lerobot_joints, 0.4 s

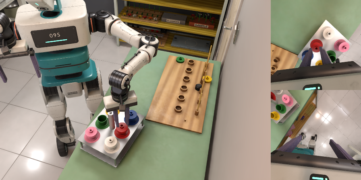R joints 131 41 -95 112 -53 98 -107, 341 -150 317, 0 0 -100, 0 -100 0, 128. L joints 88 37 -78 78 86 -100 46, 548 238 146, 0 0 -100, 9 -100 0, 33. Torso joints 396. Base. Camera 1232 155 1055, -68 14 -72, 21 98 -1
{"right_j1.pos": 130.6, "right_j2.pos": 40.7, "right_j3.pos": -94.9, "right_j4.pos": 112.3, "right_j5.pos": -53.2, "right_j6.pos": 98.2, "right_j7.pos": -107.0, "right_grip.pos": 100, "left_j1.pos": 88.0, "left_j2.pos": 37.4, "left_j3.pos": -78.5, "left_j4.pos": 78.3, "left_j5.pos": 86.1, "left_j6.pos": -99.6, "left_j7.pos": 45.6, "left_grip.pos": 26, "t1.pos": 396.3, "forward.pos": 0.0, "left.pos": 0.0, "turn_left.pos": 0.0}

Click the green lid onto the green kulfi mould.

{"right_j1.pos": 130.4, "right_j2.pos": 40.8, "right_j3.pos": -95.1, "right_j4.pos": 112.6, "right_j5.pos": -53.5, "right_j6.pos": 98.0, "right_j7.pos": -107.0, "right_grip.pos": 100, "left_j1.pos": 89.6, "left_j2.pos": 51.6, "left_j3.pos": -77.0, "left_j4.pos": 93.6, "left_j5.pos": 90.3, "left_j6.pos": -102.6, "left_j7.pos": 47.3, "left_grip.pos": 26, "t1.pos": 397.8, "forward.pos": 0.0, "left.pos": 0.0, "turn_left.pos": 0.0}
